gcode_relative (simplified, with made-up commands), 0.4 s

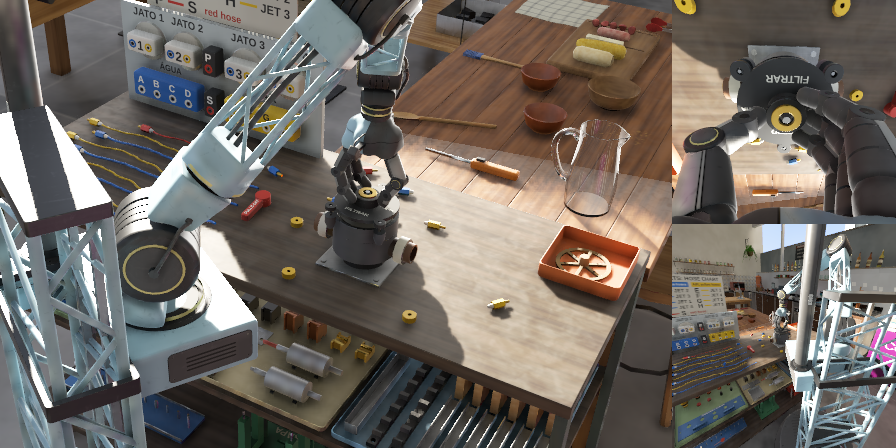R 583 214 987, 0 3 -100, -49 87 3, 46, tips 0 -33 176, 30 24 177, 0 36 179, -30 23 177. Base. Camera -321 -1158 2010, 43 71 -56, 87 -50 4

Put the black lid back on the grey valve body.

G91 G1 X0.1 Y0.1 Z-3.0 A0.0 B0.0 C0.0 S31.3
M100 (thumb) 0.0 -1.0 0.0
M100 (middle) 0.0 -0.3 0.1
M100 (ring) 0.0 1.0 -0.1
